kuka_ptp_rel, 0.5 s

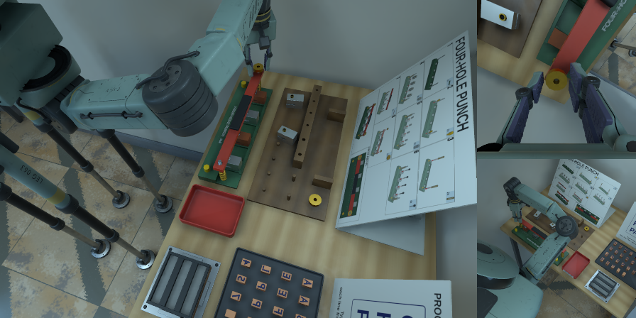R joints 19 111 -85 102 -69 90 153, 625 281 112, 0 0 -100, -93 -36 0, 37. Torso joints 593. Base. Camera 729 -376 687, -15 50 -85, 98 18 -7

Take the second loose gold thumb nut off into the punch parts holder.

GRIP(9.0)
